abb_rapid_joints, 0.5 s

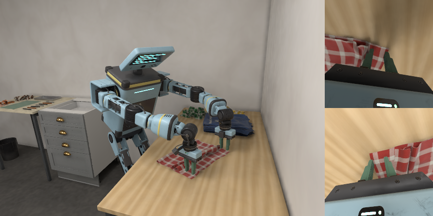R joints 104 6 -93 32 88 -79 -63, 668 -146 851, 1 0 -100, -100 0 -1, 30. L joints 105 11 -99 37 93 -77 -63, 669 183 850, 1 1 -100, 100 0 1, 30. Torso joints 437. Base. Camera 1231 -832 1448, -70 65 -29, 69 72 -5
T_ROB_R: MoveAbsJ [103.6,5.8,-93.0,32.2,88.2,-79.4,-63.4], vmax, fine, tool0;
T_ROB_R: g_MoveTo 30.3;
T_ROB_L: MoveAbsJ [105.3,11.2,-98.6,37.1,92.7,-77.1,-63.4], vmax, fine, tool0;
T_ROB_L: g_MoveTo 30.2;
Set_torso [436.7];
Set_base [0.0,0.0,0.0];

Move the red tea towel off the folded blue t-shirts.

T_ROB_R: MoveAbsJ [102.7,4.9,-93.0,30.1,87.7,-78.4,-64.3], vmax, fine, tool0;
T_ROB_L: MoveAbsJ [104.3,10.5,-98.4,35.6,92.3,-76.4,-64.1], vmax, fine, tool0;
Set_base [0.1,0.0,0.0];
